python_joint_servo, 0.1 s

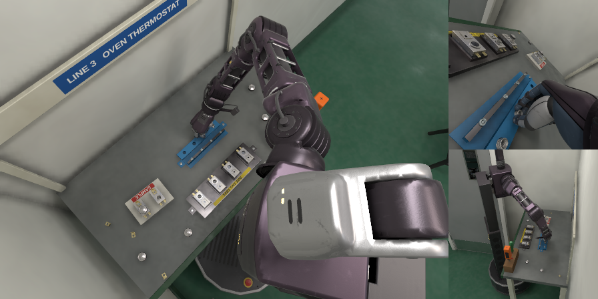R joints 50 69 -118 83 3 21 38, 290 -324 846, 0 0 -100, 42 91 0, 6, tips 13 27 105, 20 45 106, 5 47 106, -9 34 55, -18 33 50. Torso joints 853. Base. Camera 186 53 1824, 1 -32 -95, -97 -23 6
arm.servo_j([0.866, 1.205, -2.066, 1.455, 0.052, 0.372, 0.671])
arm.gripper.move(0.006)
arm.move_thumb(0.013, 0.027, 0.105)
arm.move_index(0.020, 0.045, 0.106)
arm.move_middle(0.005, 0.047, 0.106)
arm.move_ring(-0.009, 0.034, 0.055)
arm.move_little(-0.018, 0.033, 0.050)
torso.move(0.853)
base.move(0.000, 0.000, 0.000)

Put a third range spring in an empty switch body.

arm.servo_j([0.900, 1.228, -2.090, 1.491, 0.030, 0.361, 0.693])
arm.gripper.move(0.000)
arm.move_thumb(0.013, 0.033, 0.103)
arm.move_index(0.019, 0.043, 0.104)
arm.move_middle(0.005, 0.045, 0.104)
arm.move_ring(-0.009, 0.034, 0.053)
arm.move_little(-0.018, 0.033, 0.048)
